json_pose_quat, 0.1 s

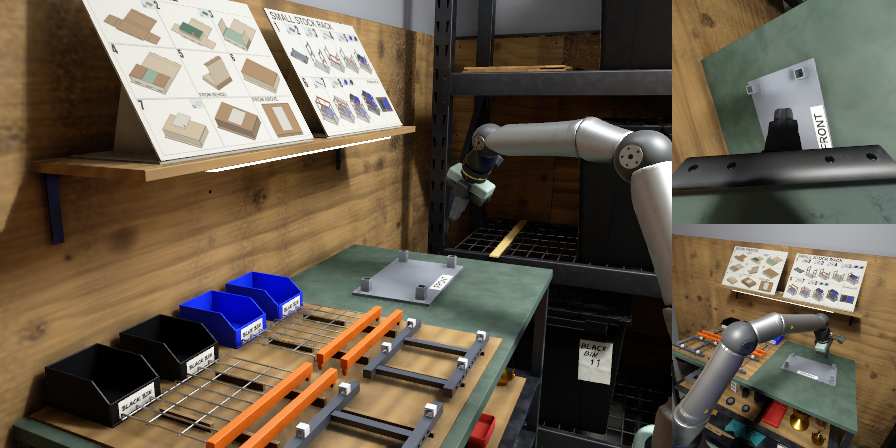R 583 -355 1010, 40 -30 -87, -88 13 -46, 0. Base. Camera 176 1080 1319, 45 -86 -22, -89 -46 0
{"arm": {"position": [0.583, -0.355, 1.010], "rotation": [0.066, -0.608, 0.750, -0.251], "gripper": 0.000}, "base": [0.000, 0.000, 0.000]}

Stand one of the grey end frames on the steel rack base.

{"arm": {"position": [0.599, -0.364, 0.988], "rotation": [-0.010, -0.629, 0.737, -0.247]}}
